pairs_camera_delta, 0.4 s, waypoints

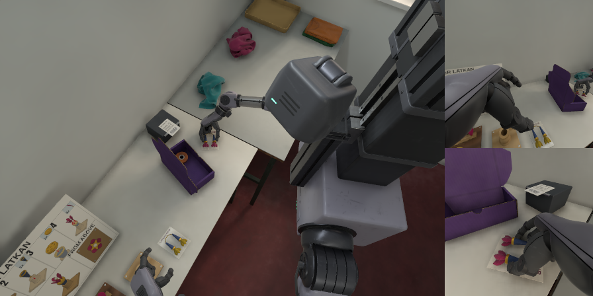R -64 -45 1430, 1 91 42, -100 0 1, 34, tips 14 12 124, 23 77 126, 5 44 65, -12 41 58, -27 38 53. L -195 349 885, 12 -17 98, 79 62 1, 51, tips 15 -1 125, 25 -91 126, 5 -43 74, -11 -40 66, -27 -37 59. Base. Camera 1243, 7 -49 -87

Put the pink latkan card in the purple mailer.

R: position x=+2 y=-12 z=-42 rotation rx=+0.2 ry=-1.2 rz=-2.2 grip=-15 thumb thumb_x=+3 thumb_y=+19 thumb_z=-2 index index_x=-1 index_y=-17 index_z=-3 middle middle_x=+0 middle_y=+1 middle_z=-3 ring ring_x=+0 ring_y=+2 ring_z=-2 little little_x=+0 little_y=+1 little_z=-2 | L: position x=+0 y=+0 z=+0 grip=-1 thumb thumb_x=+0 thumb_y=+0 thumb_z=+0 index index_x=-1 index_y=+0 index_z=+0 middle middle_x=+0 middle_y=+0 middle_z=+0 ring ring_x=+0 ring_y=+0 ring_z=+0 little little_x=+0 little_y=+0 little_z=+0 | base forward=+0 left=+0 turn_left=+0.0
